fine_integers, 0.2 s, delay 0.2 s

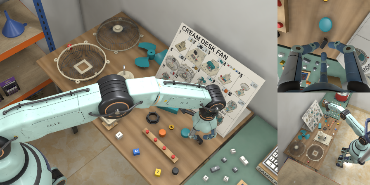R 588 -334 57, -1 1 -100, 98 -18 -1, 29, tips 0 -22 146, 20 11 146, -20 11 146. Base. Camera 10 -602 1168, 39 43 -81, 74 -67 0
58764,-33419,5747,-24026,-20093,-15,2925,0,-2201,14614,1981,1146,14646,-1992,1145,14648,0,0,0

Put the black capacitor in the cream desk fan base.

59205,-33941,5064,-24159,-20059,-28,2904,0,-2288,14537,1915,1117,14570,-1923,1116,14571,0,0,0
